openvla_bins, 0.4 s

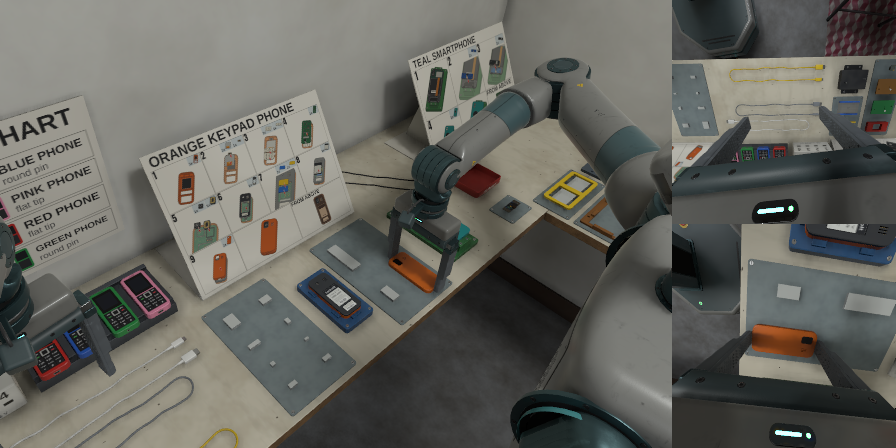R 169 94 1097, -4 74 67, -69 -51 52, 117. L -339 215 620, -4 74 67, -63 50 -59, 128. Base. Camera 1616, 4 -74 -67

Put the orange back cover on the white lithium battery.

128 122 122 127 127 129 221 128 128 128 128 128 128 255 128 128 128
